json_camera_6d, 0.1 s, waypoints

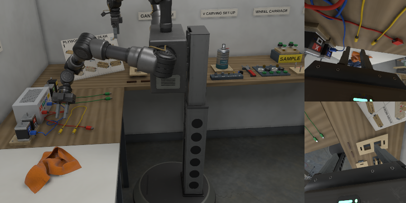R -242 -457 1928, 3 89 45, 2 -46 89, 110. L -466 76 1448, -7 96 -25, 99 4 -12, 31. Base. Camera 1628, -3 -89 -45
{"right": {"position": [-0.242, -0.457, 1.928], "rotation": [-1.000, 0.017, 0.026, 0.016, -0.455, 0.890], "gripper": 0.110}, "left": {"position": [-0.466, 0.076, 1.448], "rotation": [0.107, 0.261, 0.959, 0.992, 0.038, -0.121], "gripper": 0.031}, "base": [0.000, 0.000, 0.000]}

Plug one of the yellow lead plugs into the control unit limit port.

{"right": {"position": [-0.242, -0.458, 1.928], "rotation": [-1.000, 0.016, 0.026, 0.016, -0.455, 0.890], "gripper": 0.110}, "left": {"position": [-0.466, 0.097, 1.446], "rotation": [0.103, 0.257, 0.961, 0.992, 0.041, -0.117], "gripper": 0.031}, "base": [0.001, 0.000, -0.001]}
